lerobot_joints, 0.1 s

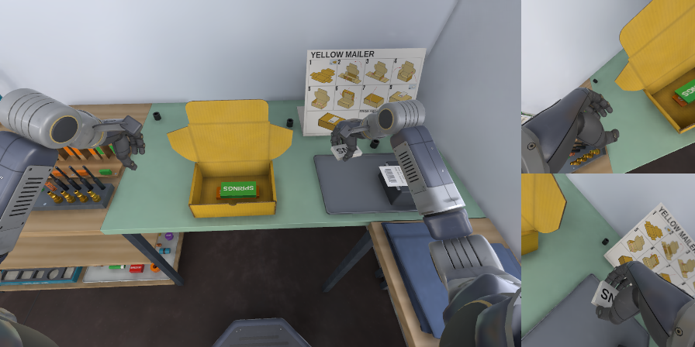R joints 45 50 -52 80 42 -74 -3, 604 -270 878, 0 0 -100, 97 25 0, 45, tips 15 16 124, 21 76 126, 4 77 125, -13 77 122, -27 73 109. L joints 61 62 -62 108 48 -90 27, 506 281 979, 1 1 -100, -100 0 -1, 34, tips 15 -22 125, 21 -71 126, 4 -71 125, -13 -72 122, -27 -74 109. Torso joints 545. Base. Camera 110 -4 1400, 62 -3 -78, -4 -100 0
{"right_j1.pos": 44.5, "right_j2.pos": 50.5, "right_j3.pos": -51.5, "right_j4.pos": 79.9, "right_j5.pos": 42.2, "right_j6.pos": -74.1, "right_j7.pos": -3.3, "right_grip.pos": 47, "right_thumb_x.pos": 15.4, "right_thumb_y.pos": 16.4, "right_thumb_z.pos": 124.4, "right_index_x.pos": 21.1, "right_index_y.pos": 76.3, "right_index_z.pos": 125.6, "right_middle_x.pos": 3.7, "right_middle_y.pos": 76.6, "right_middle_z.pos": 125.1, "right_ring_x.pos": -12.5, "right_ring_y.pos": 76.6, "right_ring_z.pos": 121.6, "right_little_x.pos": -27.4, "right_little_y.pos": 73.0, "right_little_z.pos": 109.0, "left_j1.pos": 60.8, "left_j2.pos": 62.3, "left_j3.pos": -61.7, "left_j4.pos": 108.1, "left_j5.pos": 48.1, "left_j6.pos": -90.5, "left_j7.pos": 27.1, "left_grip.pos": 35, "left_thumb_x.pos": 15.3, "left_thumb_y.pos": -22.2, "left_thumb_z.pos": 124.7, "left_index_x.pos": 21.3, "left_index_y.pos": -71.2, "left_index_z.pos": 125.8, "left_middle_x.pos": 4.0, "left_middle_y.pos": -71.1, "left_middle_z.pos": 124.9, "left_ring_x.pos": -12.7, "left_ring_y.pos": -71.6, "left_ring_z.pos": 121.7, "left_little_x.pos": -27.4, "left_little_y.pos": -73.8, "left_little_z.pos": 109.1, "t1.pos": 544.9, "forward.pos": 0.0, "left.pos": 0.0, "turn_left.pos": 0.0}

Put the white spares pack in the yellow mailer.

{"right_j1.pos": 43.0, "right_j2.pos": 45.4, "right_j3.pos": -54.9, "right_j4.pos": 92.6, "right_j5.pos": 33.7, "right_j6.pos": -80.0, "right_j7.pos": 9.9, "right_grip.pos": 31, "right_thumb_x.pos": 14.8, "right_thumb_y.pos": 31.5, "right_thumb_z.pos": 122.3, "right_index_x.pos": 21.0, "right_index_y.pos": 68.2, "right_index_z.pos": 124.5, "right_middle_x.pos": 3.8, "right_middle_y.pos": 72.5, "right_middle_z.pos": 124.5, "right_ring_x.pos": -12.3, "right_ring_y.pos": 74.6, "right_ring_z.pos": 121.1, "right_little_x.pos": -28.0, "right_little_y.pos": 73.5, "right_little_z.pos": 109.2, "left_j1.pos": 60.8, "left_j2.pos": 62.3, "left_j3.pos": -61.7, "left_j4.pos": 108.0, "left_j5.pos": 48.1, "left_j6.pos": -90.4, "left_j7.pos": 27.0, "left_grip.pos": 35, "left_thumb_x.pos": 15.3, "left_thumb_y.pos": -22.2, "left_thumb_z.pos": 124.7, "left_index_x.pos": 21.2, "left_index_y.pos": -71.2, "left_index_z.pos": 125.9, "left_middle_x.pos": 4.0, "left_middle_y.pos": -70.4, "left_middle_z.pos": 124.9, "left_ring_x.pos": -12.7, "left_ring_y.pos": -71.0, "left_ring_z.pos": 121.7, "left_little_x.pos": -27.5, "left_little_y.pos": -73.9, "left_little_z.pos": 109.1, "t1.pos": 545.0, "forward.pos": -0.1, "left.pos": 0.1, "turn_left.pos": 0.0}
